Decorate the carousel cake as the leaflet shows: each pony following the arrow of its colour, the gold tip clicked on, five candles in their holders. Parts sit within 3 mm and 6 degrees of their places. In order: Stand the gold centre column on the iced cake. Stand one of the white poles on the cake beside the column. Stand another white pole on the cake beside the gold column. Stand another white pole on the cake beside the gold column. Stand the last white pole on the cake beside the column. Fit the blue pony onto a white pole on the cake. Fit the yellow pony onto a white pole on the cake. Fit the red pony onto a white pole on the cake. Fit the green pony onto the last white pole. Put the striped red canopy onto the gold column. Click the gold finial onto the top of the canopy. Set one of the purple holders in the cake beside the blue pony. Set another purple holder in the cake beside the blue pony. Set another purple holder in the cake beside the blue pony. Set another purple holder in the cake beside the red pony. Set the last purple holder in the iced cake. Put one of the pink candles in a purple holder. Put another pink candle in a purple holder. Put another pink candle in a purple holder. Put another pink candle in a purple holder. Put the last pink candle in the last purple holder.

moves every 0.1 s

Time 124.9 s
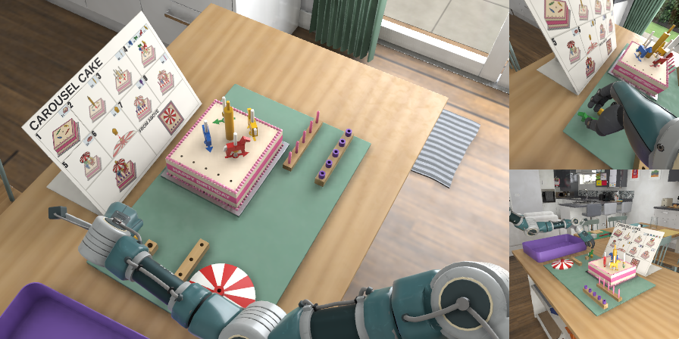C556 R424761389462592503532510594019t515530625i524564626m506564626r490540566l478539560e506713318

R500506498
hold
hold
Rt500498500i500502500m500502500
R501501499t500497500i500504500m500504500
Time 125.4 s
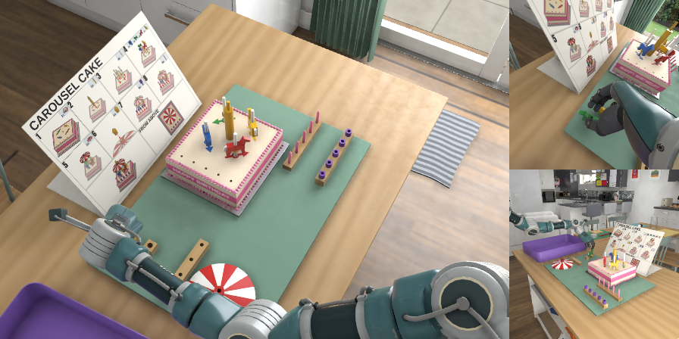C556 R423762388462592503532510594021t515529625i524565626m506565626r490540566l478539560e506713318

R502508500t500497500
R502514501i500502500
R503519501
R502520500
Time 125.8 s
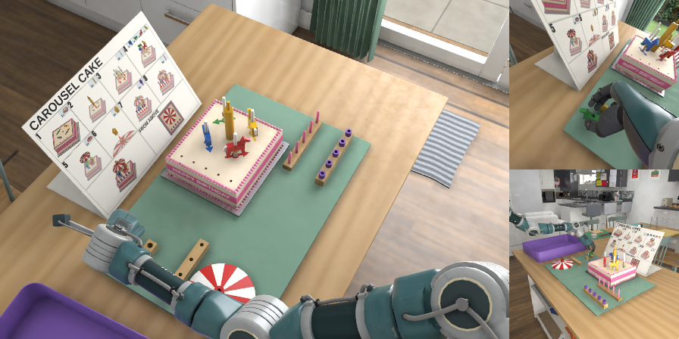C556 R423769389462592503532510594026t515527625i524567626m506568626r490540566l478539560e507713320

R502517500
R502512499
R502506499
hold
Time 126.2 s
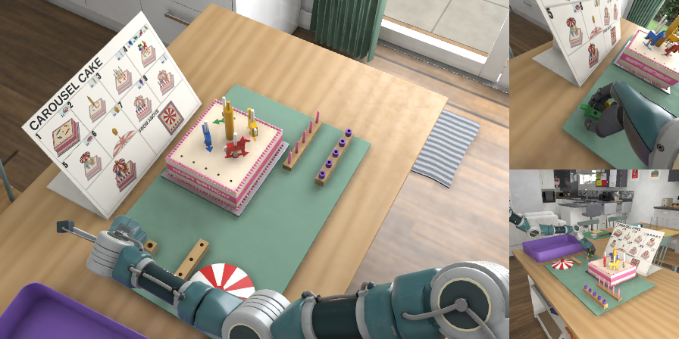C556 R423774389462592503532510594026t515527625i524567626m506568626r490540566l478539560e507714323

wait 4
R503498499
hold
hold
hold
Rt500504500i500497500m500497500
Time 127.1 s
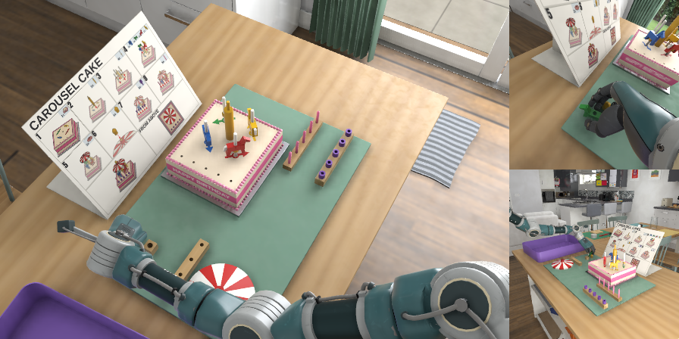C556 R423773389462592503532510594026t515527625i524567626m506568626r490540566l478539560e507714323

Rt500506500i500494500m500494500
Rt500506500
Rt500505500i500494500m500494500
Rt500505500i500494500m500494500
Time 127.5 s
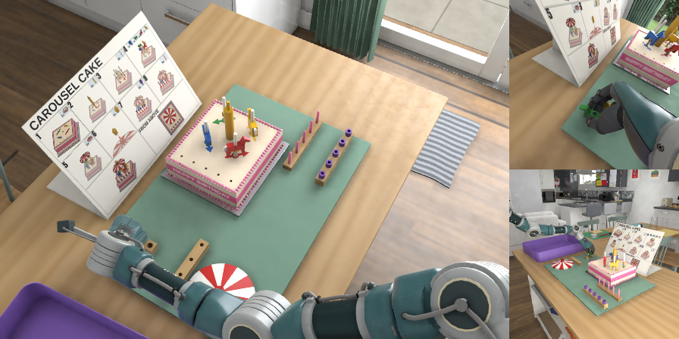C556 R423773389462592503532510594013t515533625i524561626m506561626r490540566l478539560e507714323

Rt500505500i500494500m500494500
Rt500503499i499498499m500498499
Rt501509496i499497498m500497497r500500499l501501498
Rt501515494i499495497m500495496r500500497
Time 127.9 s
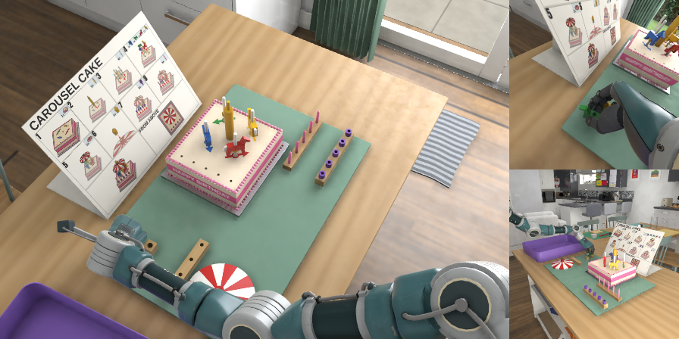C556 R423774389462592503532510594010t515534624i524559625m506560625r490540566l479539559e507714323

Rt501516495i499493498m500493497l501500497
Rt501514496r500500497l501500497
Ri498492498r500500497
Ri498492497r500500497l500500498
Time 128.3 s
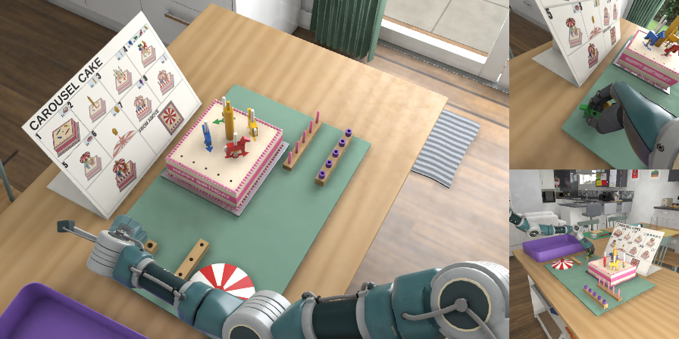C556 R423773389462592503532510594009t515535624i524559626m506560626r490540562l479539556e507714323

Rr500500497l500500498
hold
R502496499r500501497l500501498
R502485500
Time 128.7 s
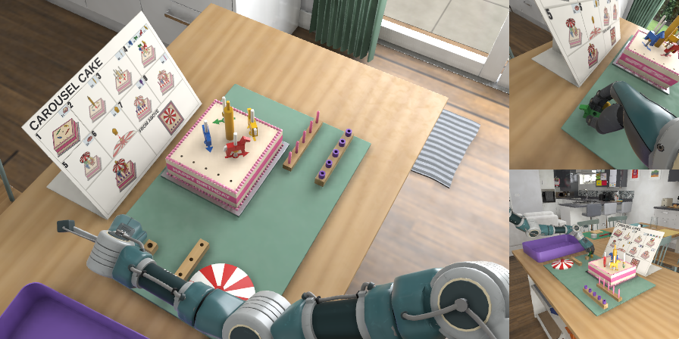C556 R424773389462592503532510594009t515535624i524559625m506559626r490540559l479540553e507714322

R504472502500499500500
R509461509500498500500r500501498l500501498
R515455518500497500500
R521457527501495500500e498497500
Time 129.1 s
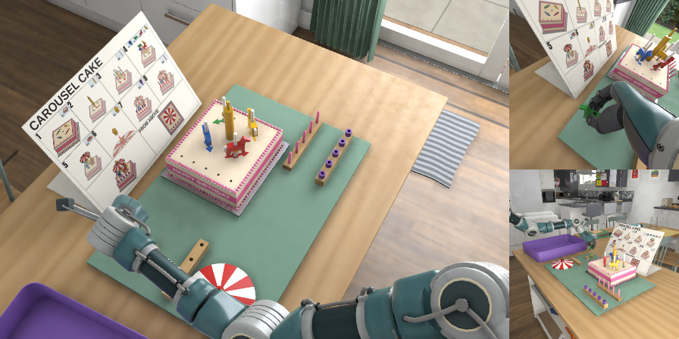C556 R427757394462592501528510595009t515535624i524559625m506559626r490541556l478541551e507714319

R526464534501494500500r500502499l500501499
R529472538501493500500
R532476541501492500500
R533480542501492500500
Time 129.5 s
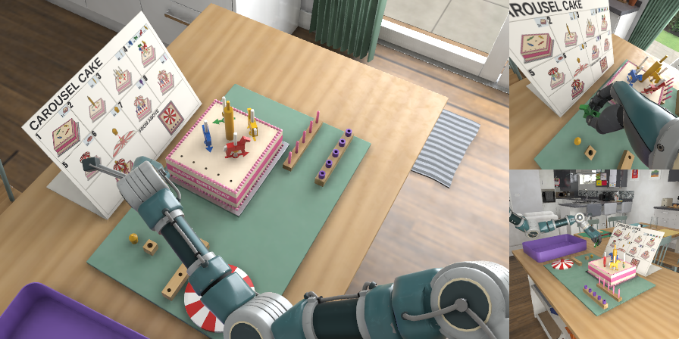C556 R439746410461592499518509598009t515535624i524559625m506559626r490543556l478542551e508715323

R533481543501492500500
R533482543501492500500
R533481543501492500500
R533481543501492500500
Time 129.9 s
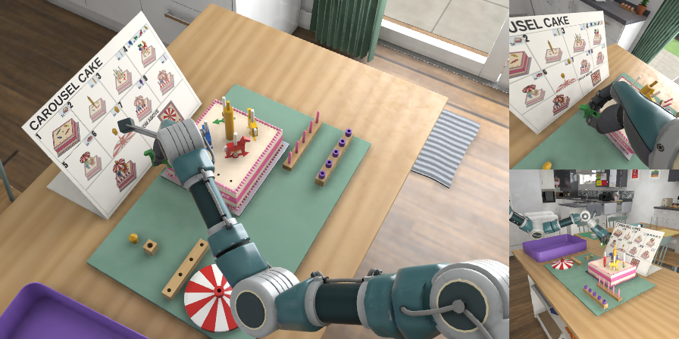C556 R452739428462592495506508600009t515535624i524559625m506559626r490543556l478542551e510715334

R533481542501492500500
R533482542501492500500
R533482543501492500500
R533482543501492500500
